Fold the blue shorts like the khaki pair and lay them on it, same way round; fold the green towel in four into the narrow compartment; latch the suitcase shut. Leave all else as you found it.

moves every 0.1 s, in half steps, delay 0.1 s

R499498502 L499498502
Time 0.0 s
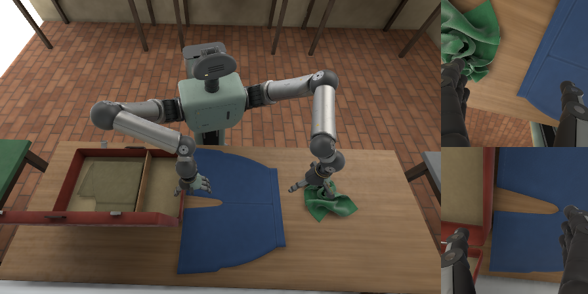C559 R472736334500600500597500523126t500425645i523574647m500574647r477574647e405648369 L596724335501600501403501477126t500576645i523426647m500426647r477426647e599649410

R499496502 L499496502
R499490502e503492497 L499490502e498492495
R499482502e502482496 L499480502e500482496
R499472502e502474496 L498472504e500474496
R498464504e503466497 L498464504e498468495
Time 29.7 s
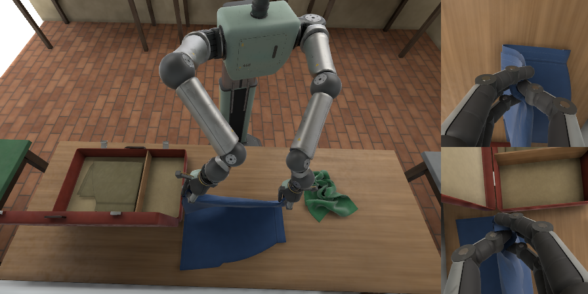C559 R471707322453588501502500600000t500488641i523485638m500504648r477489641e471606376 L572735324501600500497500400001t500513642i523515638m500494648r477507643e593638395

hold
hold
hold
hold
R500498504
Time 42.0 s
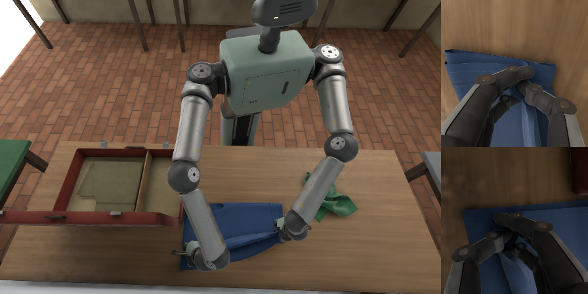C559 R469765274465591520502479598000t500488641i523485638m500504648r477489641e475653317 L571767299501598520497520402001t500512642i523515638m500494649r477507643e600655343

L503502503
R498496504500500500500
hold
R498498504
hold
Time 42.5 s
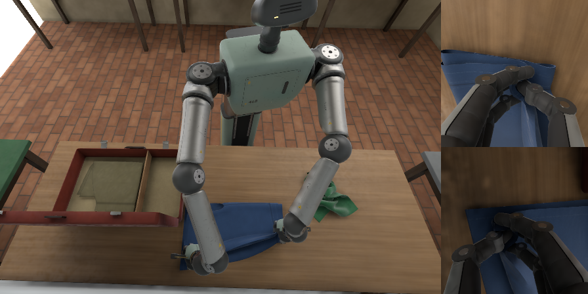C559 R468767273466592520502479598000t500488641i523485638m500504648r477489641e478657317 L571768299501598521497521402001t500512642i523515638m500494649r477507643e596658344

hold
hold
R501474524495500507500 L505486513497500501500
R505450545493500512500 L506472522494500500500
R508436555490498513500 L505462526491500501500
R508436555491498511500 L504462528491500501500
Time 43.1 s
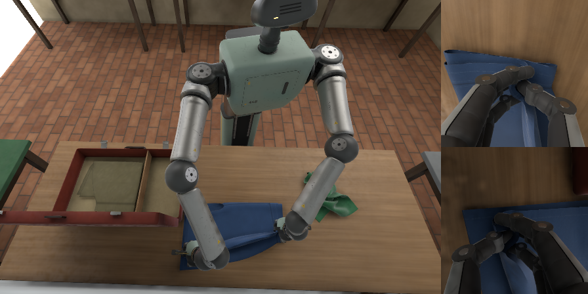C559 R469761278462591517502482598000t500488641i523485638m500504648r477489641e468647317 L571765301501598518497518402001t500512642i523515638m500494649r477507643e606653343

R509440553492500510500 L505462526493498501500
R507442551492500510500 L503464525493498501500
R507442551493500508500e477454508 L504468523491500501500
R507444552493500508500e486448507 L505470526491500501500
R505444556491500505500e490442509 L503468529491500501500
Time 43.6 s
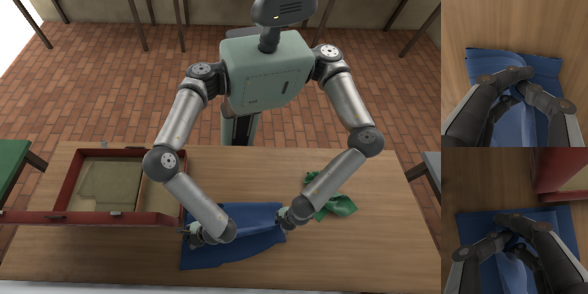C559 R470746292454589509502491600000t500488641i523485638m500504648r477488641e459633319 L571756307501600510497510401001t500512642i523515638m500494649r477507643e619646344

R504444558492500503500e491438511 L503468529491500501500
R504446558493500501500e488446514 L505470530491500501500
R505448556493500501500e490450515 L505472530491500501500
R503450555494500500500e493448517 L503474529494500500500
R503450557496500500500e491452518 L502474531496500500500
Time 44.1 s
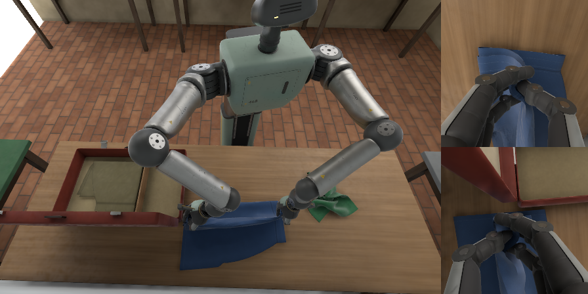C559 R471732306453588502502499600000t500488641i523485638m500504648r477488640e455618324 L572748314500600502497502400001t500512642i523515638m500494649r477507643e628640347

R504450560e497448518 L504474532496500500500
R503450562500502500500e501450520 L504474532
R502452559e494460519 L504474532
R501454561e492466520 L504474532
R502454559e504454523 L505476530
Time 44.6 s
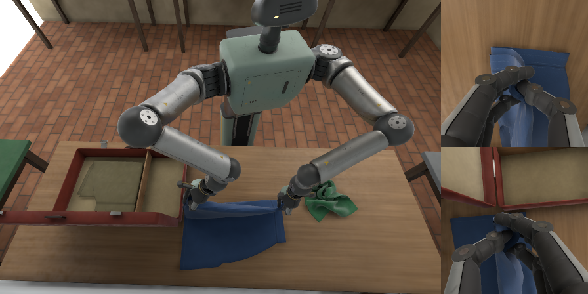C559 R471719322453588500502501600000t500488641i523485638m500504648r477488640e452605330 L573741322500600499497499400001t500512642i523515638m500494649r477507643e633636349

R501458556e508452523 L503478529502500501500
R500480541e507478509 L504486523
R500506526e506502496 L503498514
R498518514502500501500 L503504508
R497518512 L502504505
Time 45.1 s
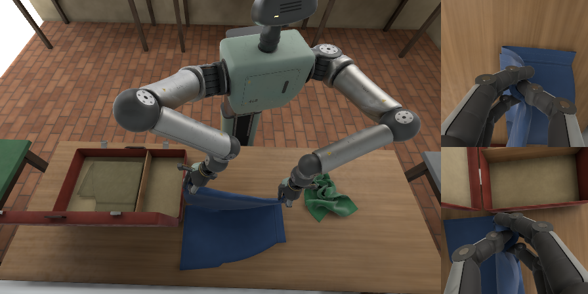C559 R471715333453588501502500600000t500488641i523485638m500504648r477488641e454600332 L573738328500600500497500400001t500512642i523515638m500494649r477507643e635635350

R498518514 L501502507
R500516517 L503502510
R499508513
L502500505
hold
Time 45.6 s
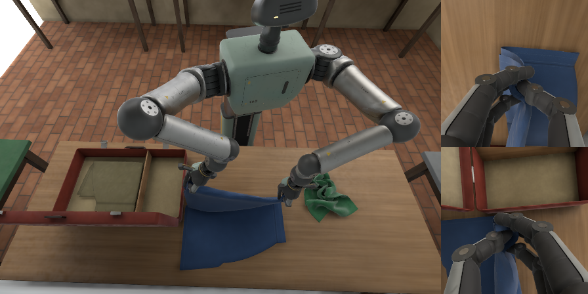C559 R471719336453588501502500600000t500488641i523485638m500504648r477488640e455603330 L573739329500600500497500400001t500512642i523515638m500494649r477507643e636635350

hold
hold
hold
L501498503
hold
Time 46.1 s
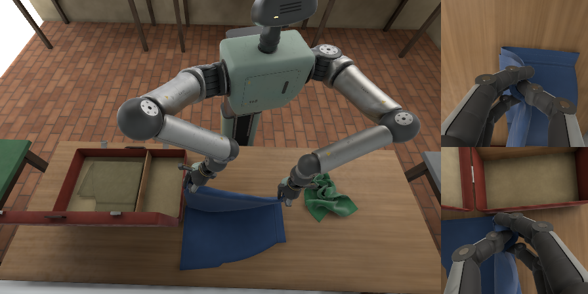C559 R471719336453588501502500600000t500488641i523485638m500504648r477488640e455603330 L573739329500600500497500400001t500512642i523515638m500494649r477507643e636635350

hold
hold
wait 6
R500510485 L501506492
R501524466497500501500 L500512483498500499500
R500528457 L500516478
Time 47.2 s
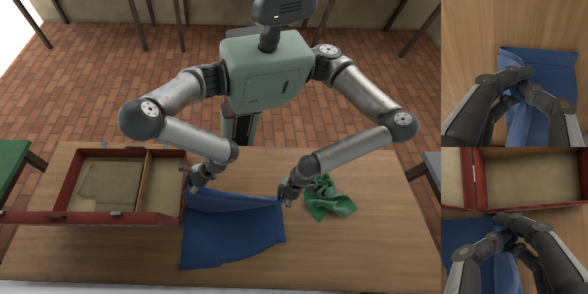C559 R471720333453588501502500600000t500488641i523485638m500504648r477488640e455604330 L573740328500600500497500400001t500512642i523515638m500494649r477507643e635636350

R501528460 L499514476
R501526460498500499500 L498514478
R501526461 L498514480
R500526463 L499514480
R501528461500500500500 L499514480
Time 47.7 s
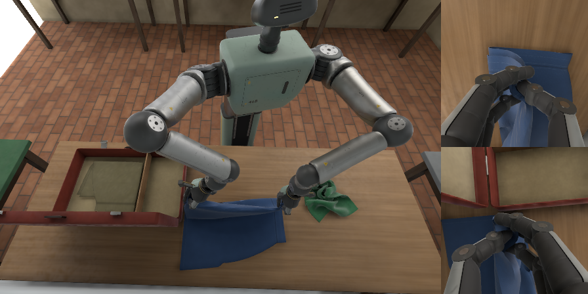C559 R471728321453588500502501600000t500488641i523485638m500504648r477488640e457610326 L572745321500600500497500400001t500512642i523515638m500494649r477507643e632638348

R503528460503500499500 L499514480502500501500
R503528460504500500500 L499516480504498500500
R501530461504500500500 L499516480506498500500
R500530463506500500500 L499516482506500500500
R501530461509500499500 L499518480506500500500
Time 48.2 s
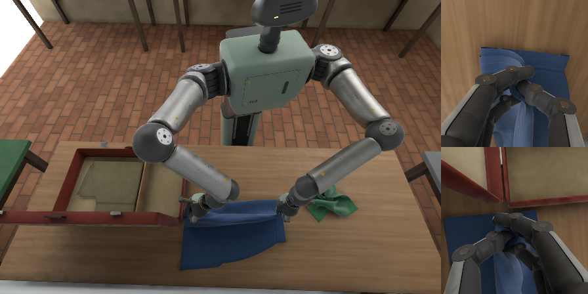C559 R471738309453588505502496600000t500488641i523485638m500504648r477488640e461618322 L572750314501600505498505400001t500512642i523515638m500494649r477507643e626642346

R501530461509500499500e512542486 L499518480506500500500
R500532463509500499500e505550487 L500520483509500499500
R498532467510500497500 L500520485509500499500
R498534467510500497500 L500520483509500499500
R499534465510500497500 L500520483508500501500
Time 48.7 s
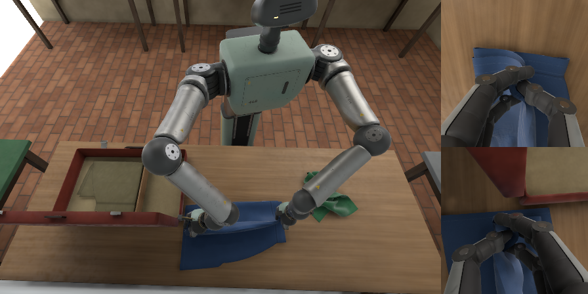C559 R470746299454588513502487599000t500489641i523485638m500504648r477487640e464627319 L572755309501599512497512401001t500512642i523515638m500494649r477507643e620646344

R498534467510500496500e526546489 L502522486506500500500
R496534468512502496500e519558490 L502522486507500499500
R495536470510502496500 L501520487509500499500
R495538470511502494500e532562491 L498522488509500499500
R495538470511502494500e536566497 L500524489507500499500
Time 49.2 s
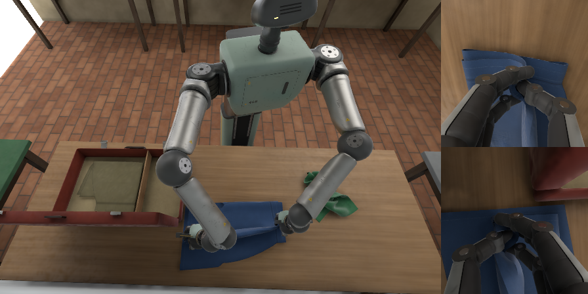C559 R469758289458587524502474597000t500489641i523485638m500504648r477487640e471643316 L571762304501598522497522402001t500512642i523515638m500493649r477507643e606653343

R492538473510502496500 L502524490506500500500
R492540473510502496500 L506526491509498499500
R493536474509502493500 L504522491507498499500
R498520484 L499508493502500501500
R499504497 L500498500
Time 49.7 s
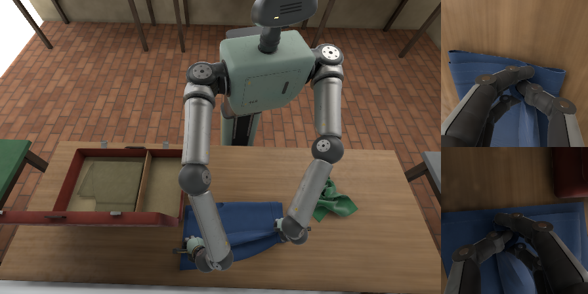C559 R468767282463587533502465594000t500489641i523485638m500505648r477488640e482657317 L571768301501596528498528404001t500512641i523515638m500493649r477507643e592661345

Rt500520489
Lm500525487
L502498505
Rm500477488
R497498503 L502498505
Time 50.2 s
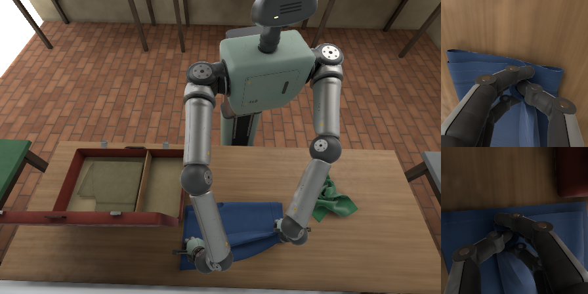C559 R468767281463587532502466594000t500489641i523485638m500505648r477488641e483659317 L571768301501596527498527404001t500512641i523515638m500493649r477507643e590662345

R493498501499502497500
R490498503496502494500 L505498504
R488496502496502494500
R488496502496504494500 L505496504
R489498500e484510507 L507496505
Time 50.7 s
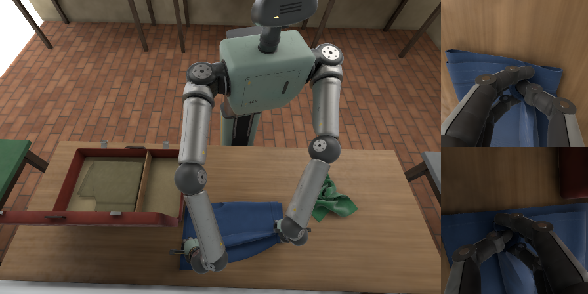C559 R467767281467589531501467595000t500489641i523485638m500505648r477488641e479657317 L571768301501596527498527404001t500512641i523515638m500493649r477507643e590662345

R491498501497502497500t500517491i500504502m500482490r500499499e488514504 Lt500481489i500497502m500520489r500506496
R494498504t500502498i500519506m500499496r500516504 L509498506t500496498i500480507m500503496r500488502
Rt500484503i500540508m500515498r500532505 Lt500515502i500466508m500482498r500472503
Rt500477505i500542507m500520499r500533505 Lt500522504i500463507m500476498r500467503
Rt500474505i500532503m500523499r500529502 Lt500525504i500468503m500475498r500472501
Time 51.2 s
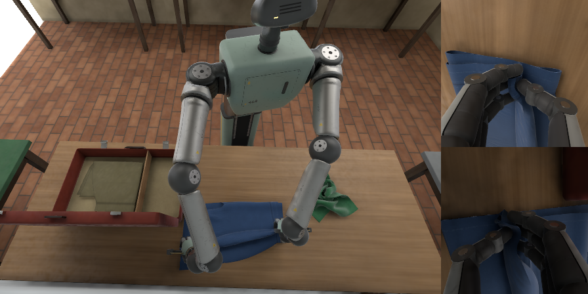C559 R465767280470590530502469595009t500484641i523508645m500511646r477507645e474657317 L572768300501596527498527404012t500516642i523495644m500486647r477492645e590662345

Rt500485502m500518500r500526500 Lt500515502i500478501m500485499r500481500
Rt500494501m500510500r500521499 Lt500506500i500488500m500494500r500491500
Rt500499500r500508500 Lt500501500i500495500m500500501
Rr500498500
Rr500494501 Lm500501500
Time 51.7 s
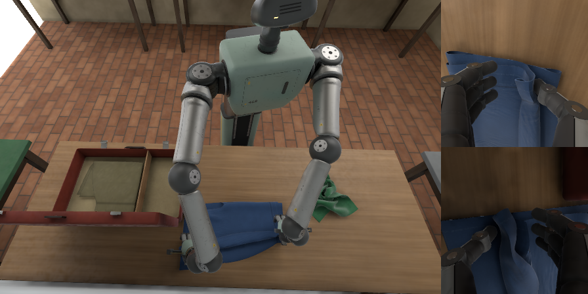C559 R465767280470590530502469595048t500466645i523532646m500532646r477536646e474657317 L572768300501596527498527404048t500533645i523468646m500468647r477469646e590662345

hold
hold
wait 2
R500496504 L501496507
hold
L501496507
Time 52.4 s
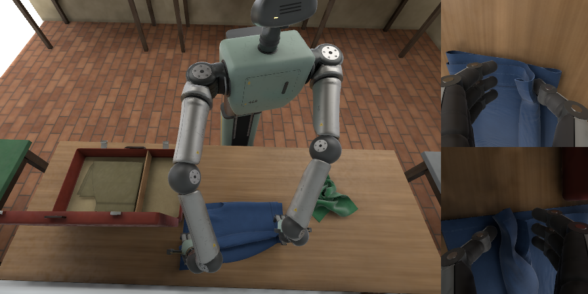C559 R465767280470590530502469595048t500466645i523532646m500532646r477532647e474657317 L572768300501596527498527404047t500533645i523468646m500468647r477469646e590662345

hold
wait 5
R503498497496500500500 L505500504489500500500
R505498487489500500500 L503500497476500501500
R509498482485500500500 L502496490471500501500
R509498482485500500500 L498496488471500501500
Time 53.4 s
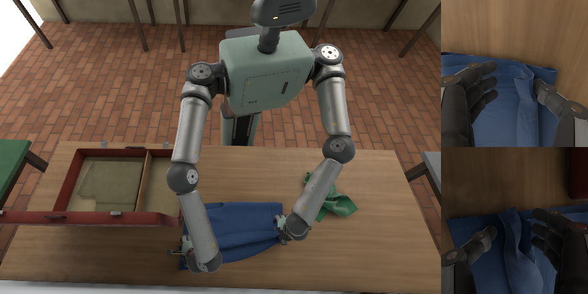C559 R466768278470592526502474596048t500466645i523532646m500532646r477532647e473656317 L572768299501599517498517401047t500533645i523468646m500468647r477469646e600659344

R508500481487500499500e497508503 L496496488473500502500
R506500481487500499500e497510503 L496496488476500501500
R508498481487500499500e495506502 L499498487480500501500
R510496480487500499500e499500502 L500498485482500501500
R510496480488500497500 L498498484487500501500
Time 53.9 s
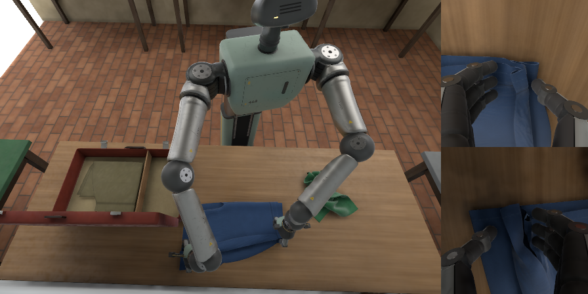C559 R468768272470594514502486599048t500466645i523532646m500532647r477532647e470656318 L571768295501600495497495400047t500533645i523468646m500468647r477469646e614656344

R510496480488502497500 L498496484488500502500
R508496480487502499500 L495498485489500500500
R508494480487500499500 L496496483491500501500
R510494480488500497500r500499499 L496496483493500501500
R510496480488500497500r500498499 L497496481494500500500
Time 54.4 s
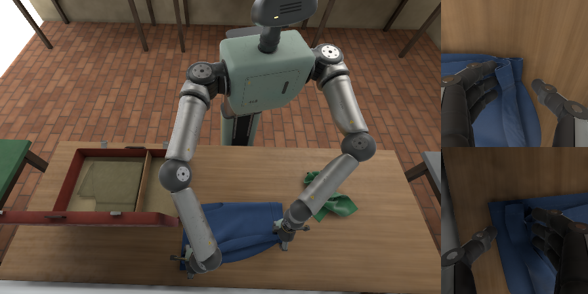C559 R470767265473596503503497600048t500466645i523532646m500532647r477533647e467654318 L569767289500599484498484401047t500533645i523468646m500468647r477469646e615656345

R510496480488500497500e497510501 L495498481494500500500
R508494481490500498500r500498500e496512505 L496498483494500500500
R506494481489500500500 L496498483496500500500
R508496480487498499500r500500501 L494496483496500500500
R510496480488498497500 L494496483496500500500
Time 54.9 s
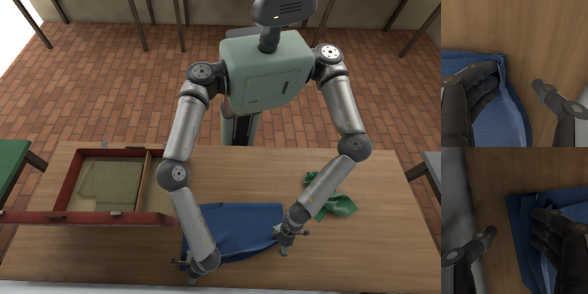C559 R473767258474596493502508600048t500466645i523532646m500532647r477531646e465655319 L568767283500598480497480402047t500533645i523468646m500468647r477469646e611657344

R508494480488500497500r500501500 L496496483495500502500
R508496481489500500500 L494498483495500502500
R510494476488500497500t500499500 L494498483494500500500
R512492470488500497500 L495498481
R512492466490500498500t500494500 L497498481496500500500
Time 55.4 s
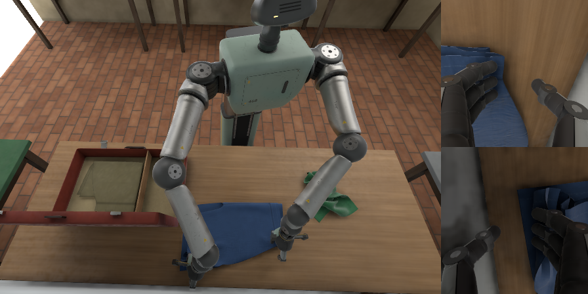C559 R474767254476596483503518598041t500473645i523532646m500532647r477532646e462655319 L566766278500597476497476403047t500533645i523468646m500468647r477469646e607658344

R511490468494500500500t500491500 L498500488
Rt500487500
Rt500485499
R511488474504498500500t500483499
Rt500481499
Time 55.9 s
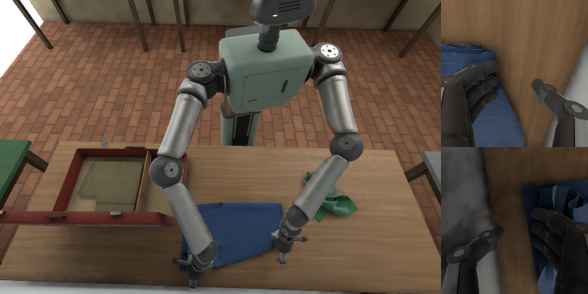C559 R474767254477595479503523597038t500476645i523532646m500532647r477532646e461655320 L565766276500597474497474403047t500533645i523468646m500468647r477469646e607658344

Rt500479499
Rt500478499
Rt500477498
R512484470t500477498 L503502497
Rt500477498 L503504493
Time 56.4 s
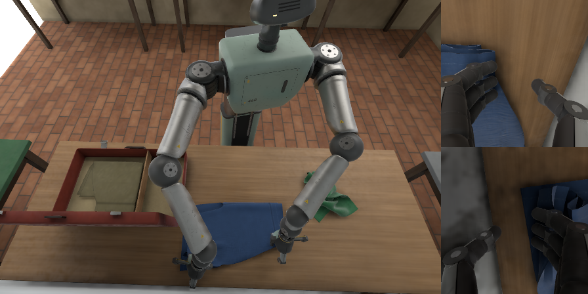C559 R474768254477595478503523597043t500471645i523532646m500532647r477531646e460655320 L565766276500597474498474403047t500533645i523468646m500468647r477469646e607658344

Rt500477498r500502501 L503504493
hold
Rt500477497r500503501
Rr500504502
Rr500505502
R513478473r500506502 L501494503
R513472490506498502500r500507502 L502478512504500500500
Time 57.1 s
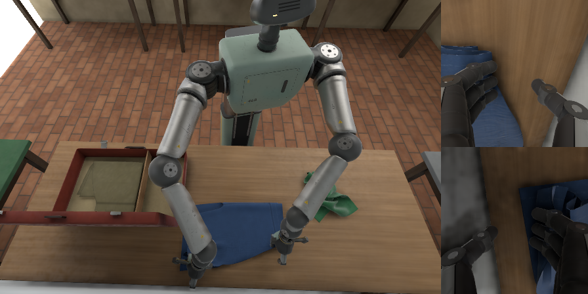C559 R474768255477595479503522598048t500467645i523532646m500532647r477529646e460655320 L566767275500597474498474403047t500533645i523468646m500468647r477469646e606658344

R512468507508498501500 L503464519507500499500
R510464523511500500500t500485497r500502500 L505458526506500500500
R506464533513500501500t500492498r500498499 L501456530506500500500
R506464539512500503500t500501500 L502456533506500500500e514464497
R505462536510500502500t500514502r500498499 L499458534506500500500e510466497
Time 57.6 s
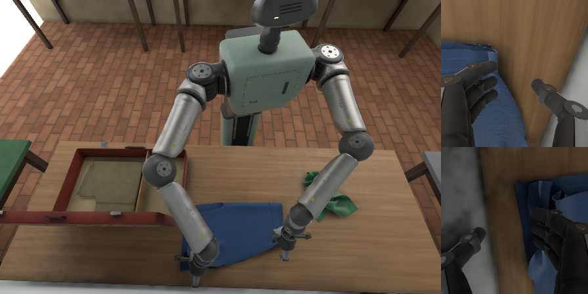C559 R476761259477596484502517599065t500449642i523532646m500532647r477533647e456649320 L566757280500598480498480402047t500533645i523468646m500468647r477469646e612650343

R506460533511500500500t500516502 L502458533507500499500e511474500
R510456528511500500500t500514502 L502460533509500499500
R512454524511500500500t500509501 L502462531508500501500
R510460517509502499500 L504468528
R506478511 L503482519
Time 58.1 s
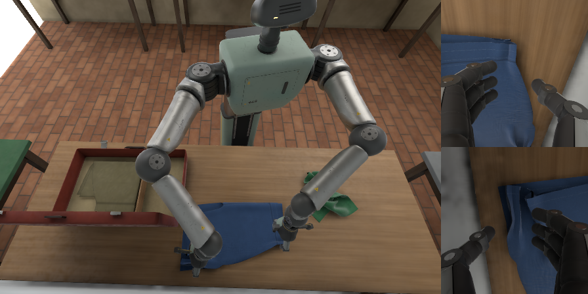C559 R478751267477597492502508600049t500465645i523532646m500532647r477532647e453643321 L566747289500599486498486401047t500533645i523468646m500468647r477469646e617643344

R501492507502500501500
hold
hold
hold
hold
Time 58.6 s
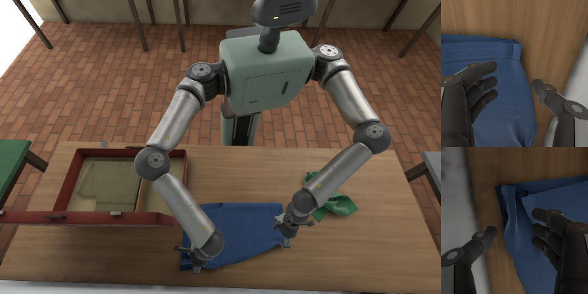C559 R478749268477597494502507600048t500466645i523532646m500532647r477532647e453643321 L566746290500599486497486401047t500533645i523468646m500468647r477469646e617642344

R504498502 L500496504
L500496506
hold
hold
hold
R511498505503486499500t500496500i500504500m500504500r500503500e511496494 L487500516502488501500t500504500i500497500m500496500r500496500
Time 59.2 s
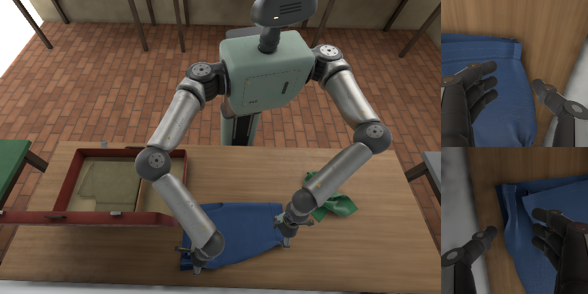C559 R478749268477597494502507600048t500467645i523532646m500532647r477532647e454643321 L566746291500599486498486401047t500533645i523468646m500468647r477469646e618642344

R523498507506474496500r500504500e514490493 L473500528503474503500i500496500
R527496509506470496500e511492494 L467502532503468503500
R525496508506468496500r500502500e507498494 L469502533503468503500
R527498509506466496500 L467504534503468503500
R527498507504468495500 L467502532503468503500
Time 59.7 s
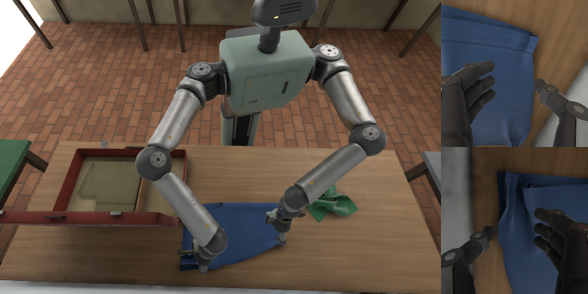C559 R484749269481598494478502597055t500463645i523535646m500535646r477535646e455641321 L558746297500599488522489403054t500537645i523464646m500465646r477465646e614646343

R527498507504468495500 L467504532503468503500
R525498508506468496500 L467504532503468503500
R525500508506468496500 L466504530503468503500
R526500506503468497500 L467504528503468503500
R526500506503468497500 L465504527503468503500
